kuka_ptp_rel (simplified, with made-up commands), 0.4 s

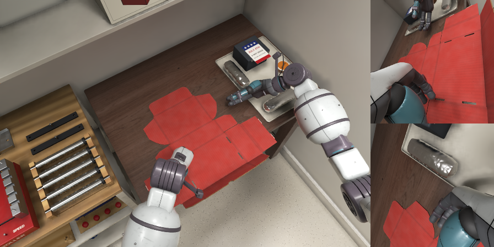R joints 24 24 9 77 68 -80 71, 689 -342 835, 19 97 -15, 40 -22 -89, 62, tips 21 17 153, 30 99 155, 6 99 155. L joints 28 20 -42 110 21 -79 -7, 549 -3 819, 5 23 -97, -63 76 15, 62, tips 21 -17 154, 30 -99 155, 6 -100 154. Torso joints 557. Base. Camera 263 86 1754, 42 -20 -89, -51 -86 -5

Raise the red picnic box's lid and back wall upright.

R: PTP_REL {A1 1.14, A2 0.08, A3 -0.89, A4 -1.37, A5 0.61, A6 -1.11, A7 -1.80}
R: GRIP(62.0)
L: PTP_REL {A1 2.32, A2 -0.80, A3 -5.79, A4 0.73, A5 3.88, A6 2.28, A7 -9.62}
L: GRIP(61.9)
